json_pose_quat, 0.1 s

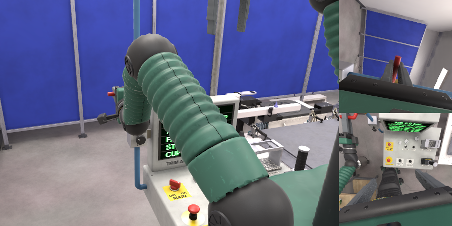R 486 -189 620, 0 0 -100, 0 -100 0, 110. L 787 2 376, 96 -29 -1, 0 -1 100, 14. Camera -123 488 735, 72 -57 -39, -61 -79 4
{"right": {"position": [0.486, -0.189, 0.620], "rotation": [0.001, -1.000, 0.000, 0.001], "gripper": 0.110}, "left": {"position": [0.787, 0.002, 0.376], "rotation": [0.564, 0.571, 0.421, 0.422], "gripper": 0.014}}

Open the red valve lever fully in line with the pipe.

{"right": {"position": [0.485, -0.189, 0.621], "rotation": [0.000, -1.000, 0.000, 0.000]}, "left": {"position": [0.786, 0.003, 0.380], "rotation": [0.564, 0.572, 0.418, 0.425], "gripper": 0.001}}
